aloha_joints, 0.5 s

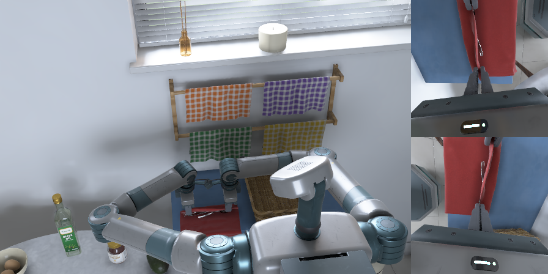R joints 83 -2 -90 90 70 -90 2, 581 147 40, 23 0 -97, 97 -1 23, 2. L joints 73 57 -76 117 70 -87 -31, 585 310 45, 23 0 -97, -97 0 -23, 8. Torso joints 616. Base. Camera -752 311 1364, 81 -5 -58, -10 -99 -5
[1.276, 0.989, -1.334, 2.049, 1.219, -1.518, -0.533, 0.07, 1.450, -0.031, -1.578, 1.565, 1.216, -1.566, 0.035, 0.02, 0.616, 0.000, 0.000, 0.000]

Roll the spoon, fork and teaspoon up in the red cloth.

[1.263, 1.003, -1.337, 2.076, 1.201, -1.505, -0.520, 0.05, 1.443, -0.031, -1.589, 1.594, 1.197, -1.569, 0.060, 0.04, 0.616, 0.000, 0.000, 0.001]
